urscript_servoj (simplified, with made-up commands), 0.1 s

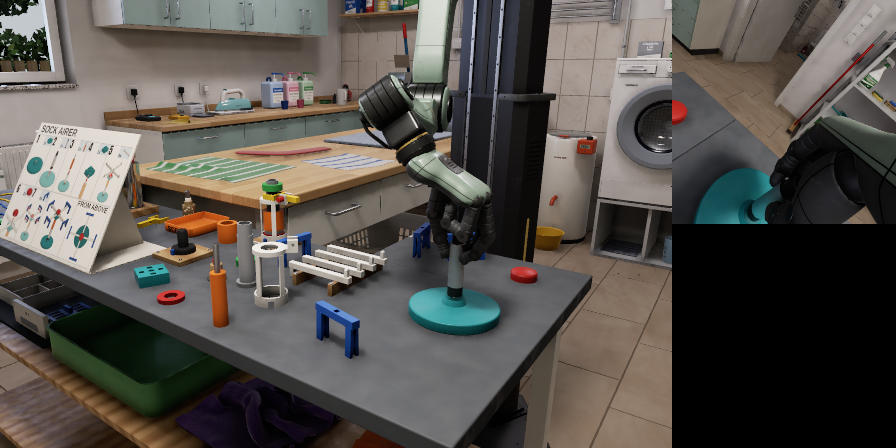R joints -41 11 91 37 -94 -75, 341 396 114, 0 0 -100, -53 85 0, 16, tips 20 36 149, 31 71 150, 8 71 149, -14 52 67. Torso joints 787. Base. Camera 906 1022 402, -46 -84 -28, -88 48 0
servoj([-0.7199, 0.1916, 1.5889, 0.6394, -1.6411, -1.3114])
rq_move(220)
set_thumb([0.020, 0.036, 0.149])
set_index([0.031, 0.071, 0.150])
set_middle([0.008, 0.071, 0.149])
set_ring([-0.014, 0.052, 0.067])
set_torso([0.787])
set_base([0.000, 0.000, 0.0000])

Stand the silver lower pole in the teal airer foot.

servoj([-0.7426, 0.0887, 1.7204, 0.5428, -1.4587, -0.9987])
rq_move(253)
set_thumb([0.020, 0.050, 0.145])
set_index([0.029, 0.064, 0.148])
set_middle([0.008, 0.063, 0.146])
